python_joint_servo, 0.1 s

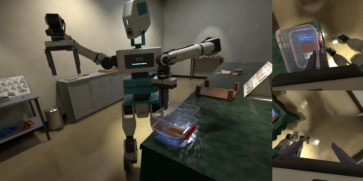R joints -3 119 27 100 -56 105 -157, 347 -413 377, 0 0 -100, 0 -100 0, 128. L joints 104 34 -103 112 99 -82 33, 401 114 152, 0 0 -100, -69 -72 -1, 13. Torso joints 326. Base. Camera 1052 -18 464, -95 -2 -30, 0 100 -8
right.servo_j([-0.052, 2.079, 0.471, 1.750, -0.978, 1.832, -2.744])
right.gripper.move(0.128)
left.servo_j([1.818, 0.592, -1.789, 1.960, 1.727, -1.424, 0.572])
left.gripper.move(0.013)
torso.move(0.326)
base.move(0.000, 0.000, 0.000)

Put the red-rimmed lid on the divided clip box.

right.servo_j([-0.051, 2.078, 0.471, 1.750, -0.978, 1.832, -2.744])
left.servo_j([1.810, 0.580, -1.787, 1.966, 1.724, -1.416, 0.588])
left.gripper.move(0.000)
